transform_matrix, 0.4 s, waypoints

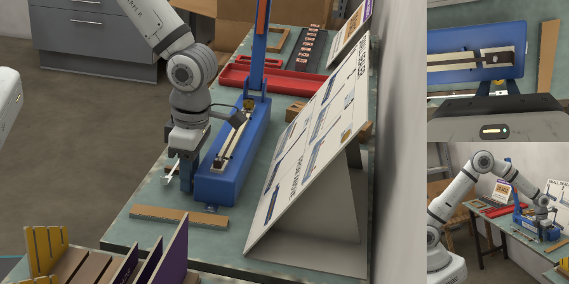R 565 -286 19, -1 1 -100, -35 -94 -1, 32. Base. Camera 506 -1198 592, 10 88 -47, 100 -9 4
matrix: 0.938 -0.346 -0.005 0.565 -0.346 -0.938 0.009 -0.286 -0.008 -0.007 -1.000 0.019; gripper: 0.032
base: 0.000 0.000 0.000

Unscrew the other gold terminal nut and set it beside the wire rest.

matrix: 0.939 -0.344 -0.005 0.565 -0.344 -0.939 0.009 -0.286 -0.007 -0.007 -1.000 0.042; gripper: 0.036
